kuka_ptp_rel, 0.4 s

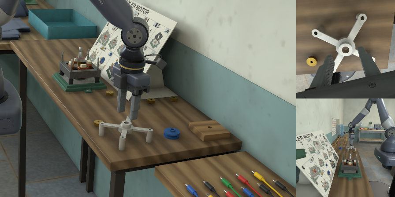R joints 28 37 98 0 46 -41, 424 -192 902, 0 1 -100, 22 -98 -1, 46. Torso joints 518. Camera -128 -1303 1442, 45 81 -37, 89 -44 10

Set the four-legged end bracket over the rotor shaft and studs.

PTP_REL {A1 0.11, A2 1.10, A3 0.09, A4 0.00, A5 -1.18, A6 -0.11}
